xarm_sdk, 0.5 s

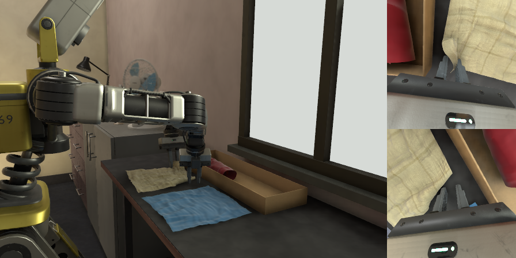R 508 68 16, 10 26 -96, 94 -35 0, 22. L 516 264 15, -2 -27 -96, -100 6 0, 18. Base. Camera -2 -935 414, 44 88 -18, 89 -45 1
right.set_servo_cartesian([508.1, 67.5, 16.0, -180.0, -15.9, 69.3])
right.set_gripper_position(170)
left.set_servo_cartesian([516.2, 264.2, 15.5, 179.9, -15.9, -93.5])
left.set_gripper_position(138)
base.move(0.0, 0.0, 0.0)

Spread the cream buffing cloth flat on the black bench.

right.set_servo_cartesian([522.8, 55.0, 31.8, -179.9, -16.0, 68.8])
left.set_servo_cartesian([529.1, 274.9, 30.4, 179.9, -15.9, -92.9])
